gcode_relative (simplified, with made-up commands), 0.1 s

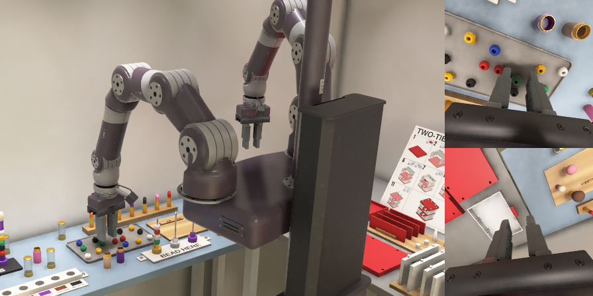R 386 -337 241, -1 0 -100, 41 91 0, 26. L 484 142 49, 0 0 -100, -5 100 0, 27. Base. Camera -883 1168 902, 64 -69 -33, -72 -69 5

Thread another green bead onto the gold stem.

T2 G91 G1 X5.7 Y0.0 Z-0.6 A0.0 B0.1 C-2.9 S26.7
